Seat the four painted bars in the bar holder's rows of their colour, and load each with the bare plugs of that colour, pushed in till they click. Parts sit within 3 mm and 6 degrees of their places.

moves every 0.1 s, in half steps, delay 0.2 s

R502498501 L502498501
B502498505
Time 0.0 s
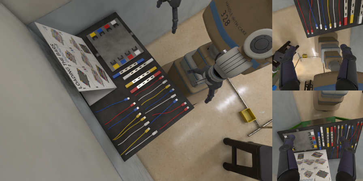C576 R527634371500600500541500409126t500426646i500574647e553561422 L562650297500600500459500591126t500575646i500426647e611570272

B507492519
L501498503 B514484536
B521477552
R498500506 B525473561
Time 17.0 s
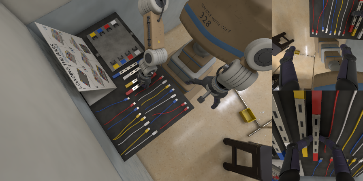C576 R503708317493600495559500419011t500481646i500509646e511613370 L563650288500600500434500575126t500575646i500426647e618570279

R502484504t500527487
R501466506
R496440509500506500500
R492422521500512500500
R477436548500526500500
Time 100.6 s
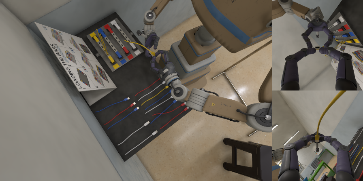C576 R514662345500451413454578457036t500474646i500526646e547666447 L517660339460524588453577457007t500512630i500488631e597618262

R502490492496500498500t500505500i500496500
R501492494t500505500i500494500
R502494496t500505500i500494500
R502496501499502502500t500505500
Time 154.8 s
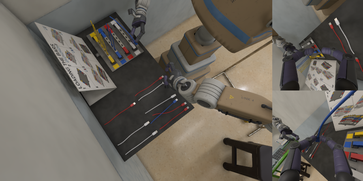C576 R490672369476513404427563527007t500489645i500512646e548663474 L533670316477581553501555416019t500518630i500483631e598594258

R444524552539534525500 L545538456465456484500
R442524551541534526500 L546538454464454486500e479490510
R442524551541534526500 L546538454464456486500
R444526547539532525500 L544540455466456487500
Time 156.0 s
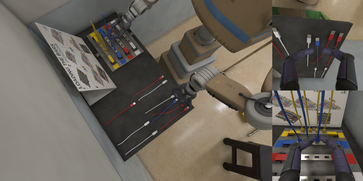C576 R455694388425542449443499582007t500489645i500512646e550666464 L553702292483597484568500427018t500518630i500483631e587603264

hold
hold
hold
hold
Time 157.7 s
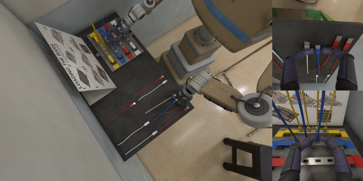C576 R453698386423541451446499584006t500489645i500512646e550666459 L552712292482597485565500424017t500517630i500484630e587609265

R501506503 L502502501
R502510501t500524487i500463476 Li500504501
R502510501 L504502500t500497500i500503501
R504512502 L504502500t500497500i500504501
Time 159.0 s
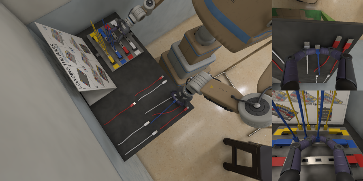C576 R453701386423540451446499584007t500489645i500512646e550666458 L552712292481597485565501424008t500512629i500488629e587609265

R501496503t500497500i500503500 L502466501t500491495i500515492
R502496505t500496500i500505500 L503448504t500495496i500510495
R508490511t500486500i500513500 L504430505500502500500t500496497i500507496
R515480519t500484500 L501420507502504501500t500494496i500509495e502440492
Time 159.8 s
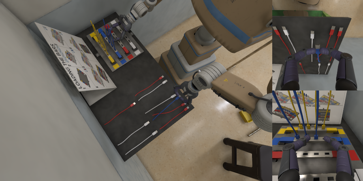C576 R459695391425541449444502583040t500468645i500526646e555667466 L551690295479597492559506419008t500513630i500488630e591594261

R561462464461470480500t500505500 L462460543530538511500t500489493
R558466458459466479500e479486532 L462462543531540509500t500488493i500517489
R556466457459466479500e474486525 L462460543530540511500
R557466460460466477500 L462460543532538512500
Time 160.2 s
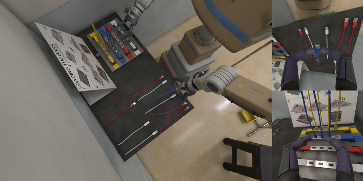C576 R471688386439536430434525571036t500473645i500526646e556665473 L544682303474595515538525411008t500513630i500488630e597592258

R558466458458466476500 L462462543532538512500t500489493i500516490
R558468458458466476500 L462462543530538511500t500488492i500517489
R556468457459466479500 L462462543530538511500t500490493i500515491
R557466455459466479500 L461462545532538512500t500493496i500510495
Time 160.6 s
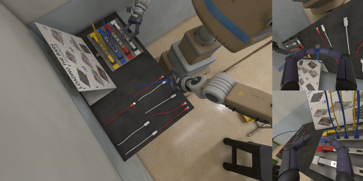C576 R484681375465518408427556539035t500473645i500526646e552663476 L535673314476586545506548413007t500513631i500488630e598593258

R557468455459468479500 L462464543530538511500t500492495i500511494
R557468455460468477500 L462464543530538511500t500493495i500510495
R557466455460468477500 L463464546530538511500t500494496i500508496
R557468455461468480500 L464464544530536511500
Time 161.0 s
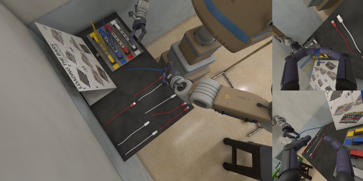C576 R495675367486496401431572507035t500474645i500526646e549664472 L527666322484573566482564425007t500513631i500489630e593595260

R558468454461468480500 L465466545528534510500
R557466451461468480500 L469472547525532508500
R546464447470476484500 L479490545518522505500
R534464443480484490500 L491502543512512504500
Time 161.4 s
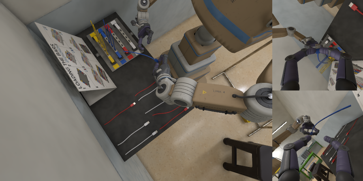C576 R508668357505469405445579471035t500474645i500526646e543664461 L520659332499557582460575448007t500513631i500488630e580596269

R522470453491492495500 L499508531
R511482470 L502504517
R505490487 L504502509
hold
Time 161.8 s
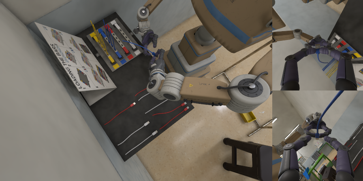C576 R514661346512457411455578456035t500474645i500526646e539663448 L517659339505551586454578457007t500513631i500488630e572599276

hold
hold
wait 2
R507494495504504497500t500501500i500498500
R508490489509506496500t500504500i500496500
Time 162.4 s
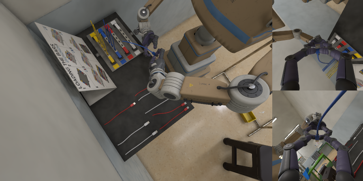C576 R514661345512457410454578457035t500474645i500526646e539663447 L518660340505551586454578457007t500513631i500488630e572600276

R508488489509506496500i500496500
R506490492506506497500t500504500i500496500
R505494496504504497500t500504500i500496500
R502496501503502499500i500496500
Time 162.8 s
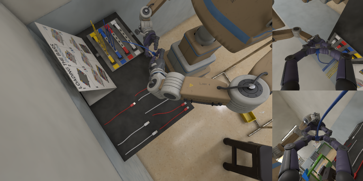C576 R515660343509461408455580461030t500477645i500523646e544665448 L518659340505551586454578457007t500513631i500488630e572600276

Rt500504500i500496500 L501496503
Ri500496500
Rt500504500i500496500
R502498501i500496500
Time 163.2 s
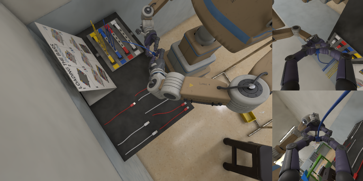C576 R515659343506463407455582464021t500481645i500519646e547666448 L518659340505551586454578457007t500513631i500488630e572600276

Rt500504500i500496500
Rt500504500i500496500
Ri500496500
Rt500499500i500499500
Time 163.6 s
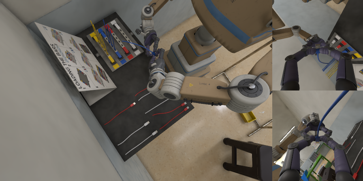C576 R515659343506463407455582464011t500486646i500514647e547666448 L518659340505551586454578457007t500513631i500488630e572600276

Rt500509496i500485493
Rt500518491i500472485
Rt500525486i500464477
Rt500524487i500466478
hold
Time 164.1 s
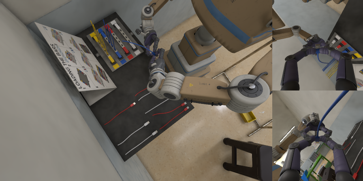C576 R515659343506463407455582464007t500487645i500511646e547666448 L518659340505551586454578457007t500513631i500488630e572600276

Ri500466479
hold
Lt500496497i500506497
Lt500499499i500502499
Lt500501500i500499500
Lt500503500i500497500
Lt500505500i500494500
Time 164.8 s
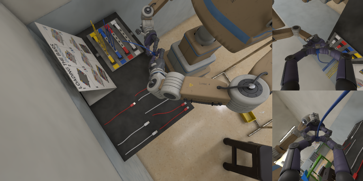C576 R515659343506463407455582464007t500488644i500511646e547666448 L518659340505551586454578457008t500513631i500488630e572600276

Li500495500
Lt500503500i500496500
hold
hold
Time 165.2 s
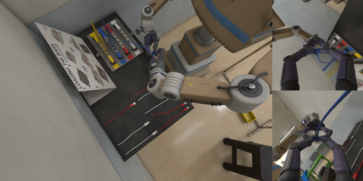C576 R515659343506463407455582464007t500488644i500511646e547666448 L517659340505551586454578457016t500517631i500484630e572600276

hold
R503498504 Li500500501
R502500510 L502494496
R499504520 L502492488
R487512538507506504500 L498490470495494502500
R474518554515512510500 L491492452487484502500
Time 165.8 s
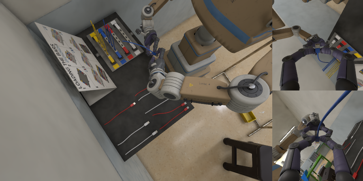C576 R515660344506463407455582464007t500488644i500511646e547666449 L517659339505551586454578456019t500518631i500482631e572599276

R458520564527520517500 L485508447478470502500
R443520567536526521500 L479524449471460503500
R435522565541530526500e503492567 L477534450469454504500e538494466
R434522562541530526500 L475532449468454506500
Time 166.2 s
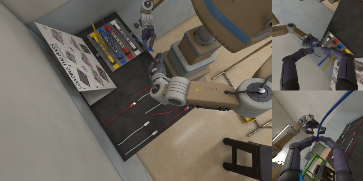C576 R509664353501474404447582477007t500488644i500511646e549666458 L515659330494558581459573445019t500518631i500483631e577597272

R433522564541530526500 L473534448466452505500
R435522563542530524500 L474534450466452505500
R436522562542530524500 L476534451466452505500
R437522560541530526500 L474536450466452505500
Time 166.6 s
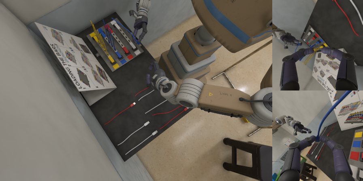C576 R494670366482502402432572514007t500488644i500511646e550664471 L509667319468574559480556420019t500518631i500483631e584596266

R435522561541532526500 L474536450466452505500
R436524559542532524500 L473536452466452505500
R436524559543532525500 L473536452466452505500
R436524557541530526500 L473538452466454505500
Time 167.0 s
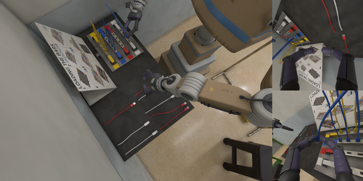C576 R480676379459525412428549548007t500488644i500511646e551663477 L502676307451583526509535407019t500518631i500483631e583597266

R435526556541530526500 L471542451466454505500e439518561
R433532551540530523500 L470546453466452505500e435530572
R437540530531524518500 L474558459470458505500e445552575
R443546506520516513500 L482574470476468503500e456562576
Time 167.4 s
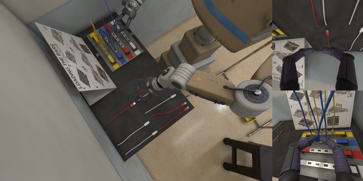C576 R465682392436539434435518574007t500488644i500511646e552663477 L496684295446583489539514409019t500518631i500483631e574600274

R453546487511508508500 L491578482486480502500
R465538477 L497564494493492501500
R479526480502502501500 L503546499
R489514487 L504528502
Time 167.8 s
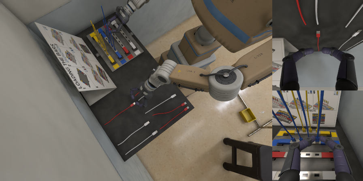C576 R451693395425542449443499582007t500488644i500511646e548665467 L491700287450578463560501420019t500518631i500483631e565614290

R497506494500500500500 L504512502
hold
hold
hold
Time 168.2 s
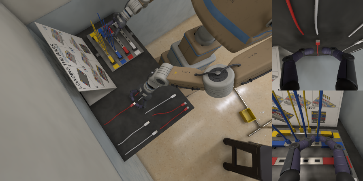C576 R448696393425542450444499583007t500488644i500511646e547665464 L491706287450578462560500420019t500518631i500483631e565617292

hold
hold
R504496497 L503496499
hold
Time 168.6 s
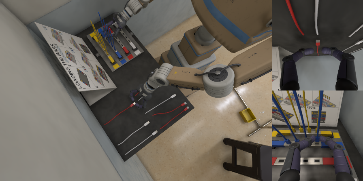C576 R448696393425542449444499583007t500488644i500511646e547665464 L491706288450578462560500420019t500518631i500483631e565617292

hold
hold
R502498501499500502500 L503500499
R502500501498500504500 L502506496499502502500
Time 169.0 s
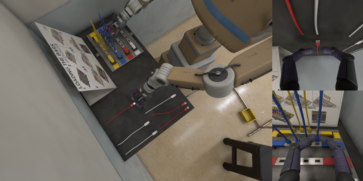C576 R448696393425542449444499583007t500488644i500511646e547665464 L491706287450578462560500420019t500518631i500483631e565617291

R502504501498500504500 L498514495499506502500
R502504501 L497520494500506500500
R503504499 L498520495500504500500
R503504499 L499516497
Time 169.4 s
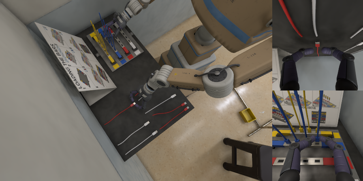C576 R448697393424540449444499583007t500488644i500511646e547665464 L490708286449577463558500419019t500518631i500483631e565618292

R503506499 L501510498
R502506501 L503506499
L502502501
hold
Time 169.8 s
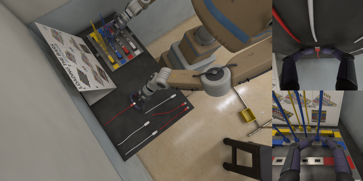C576 R448699393424540449444499583007t500488644i500511646e547665463 L490712286448577463557500418019t500518631i500483631e566621293

Lt500499500
hold
hold
R503504499 L503500499t500495500i500505500
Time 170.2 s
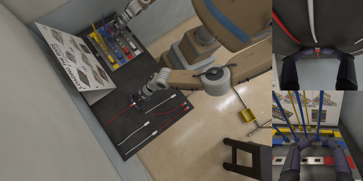C576 R448699393424540449444499583007t500488644i500511646e547665463 L489712286448577463557500418019t500518630i500483631e566621294

R503508499
R503510499 Li500505500
R503510499 Lt500497500i500505500
R503512499 Lt500500499i500504498
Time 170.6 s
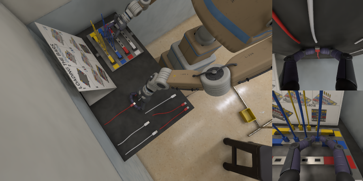C576 R448700393424539449444498583007t500488644i500511646e547665463 L489712286448577464557500418011t500514630i500486631e566621294

R504514502 Lt500496496i500510494
R504514502 Lt500492494i500515490
Lt500490494i500516490
Lt500490494i500517490
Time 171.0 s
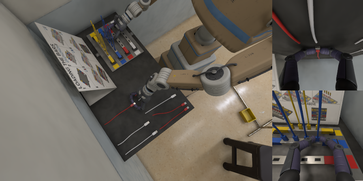C576 R448701393424539449444499583007t500488644i500511646e547665462 L489712286448577464557500418008t500513629i500488630e566621294

hold
Lt500490494
R504504500t500516492i500474486
R504500500t500505498i500492497 L504492502
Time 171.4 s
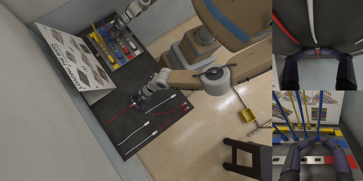C576 R448701393424539449444499583007t500488644i500511646e547665462 L489712286448577464557500418008t500513629i500488630e566621294

R504496500t500499500i500501500 L504480502
R502494501t500497500i500503500 L502462501t500491495i500515491
R503492504t500494500i500506500 L504446500t500495497i500509495
R508486511t500486501i500513500 L508432502502502501500t500496498i500508496e500456473
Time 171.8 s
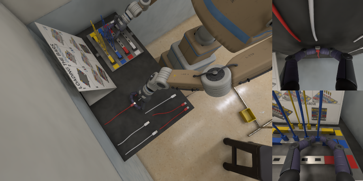C576 R448701393424540449444499583010t500487645i500513646e547665462 L490710286448577464557500418008t500513629i500488630e566620293

R519478519t500484501 L510424507t500494497i500509495e505446469
R538468527497498501500t500485501i500508500e523498543 L513420514508508502500t500493497i500511494e511444461
R554462526493494496500t500493501 L519426524514516503500t500492496i500513493
R564458499479484489500t500502500 L526440532520524506500t500491494i500514491
